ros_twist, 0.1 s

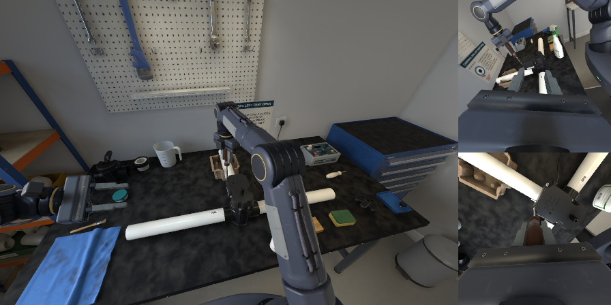R 602 -135 287, 0 -1 -100, -84 -54 0, 27. L 404 210 374, 14 -94 -30, -88 3 -48, 42. Base. Camera 58 -18 744, 78 -18 -61, -23 -97 0

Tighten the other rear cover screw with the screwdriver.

right_twist: {linear: {x: 0.002, y: 0.006, z: 0.004}, angular: {x: -0.02, y: -0.01, z: 2.20}}
right_gripper: {position: 0.000}
left_twist: {linear: {x: 0.000, y: 0.000, z: 0.000}, angular: {x: 0.00, y: 0.00, z: 0.00}}
left_gripper: {position: 0.042}
cmd_vel: {linear: {x: 0.000, y: 0.000}, angular: {z: 0.00}}
